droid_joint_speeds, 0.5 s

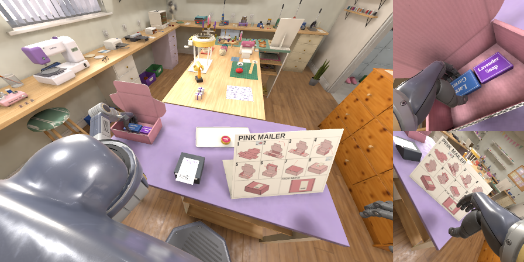R joints 102 74 -76 107 111 -74 -47, 378 -340 1012, 12 13 -98, 65 73 18, 60, tips 15 9 125, 21 84 126, 4 84 125, -13 85 121, -28 87 109. L joints 87 50 -40 54 52 -67 -40, 372 691 830, 0 0 -100, -95 -32 0, 50, tips 15 -13 124, 21 -77 125, 4 -78 125, -13 -78 122, -28 -74 109. Torso joints 571. Base. Head 32 48. Camera 99 42 1431, 56 36 -74, 53 -85 0

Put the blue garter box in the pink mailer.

[0.00, 0.00, 0.00, 0.00, 0.00, 0.00, 0.00, 0.37, 0.000, 0.000, 0.000, 0.000, 0.000, 0.000, 0.000, 0.000, 0.000, 0.000, 0.000, 0.000, 0.000, 0.000, 0.000, -0.01, -0.02, 0.00, -0.03, 0.00, 0.03, -0.02, 0.64, -0.001, 0.006, 0.001, 0.000, -0.003, -0.001, 0.000, 0.000, 0.000, 0.000, 0.000, 0.000, 0.000, 0.000, 0.000, 0.000, 0.000, 0.000, 0.000, 0.00, 0.00]
